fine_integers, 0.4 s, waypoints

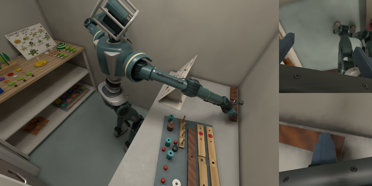R 546 -719 54, 59 -47 -66, -63 -77 -1, 0. L 284 362 351, 1 1 -100, -1 -100 -1, 110. Base. Camera -358 -762 865, 43 56 -71, 79 -61 0
54583,-71896,5365,24833,-8934,11376,0,28441,36211,35091,-31364,126,-111,11000,0,0,0

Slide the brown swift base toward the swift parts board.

54634,-72015,3828,24799,-8971,11363,28,28419,36226,35088,-31365,126,-112,11000,2,7,3
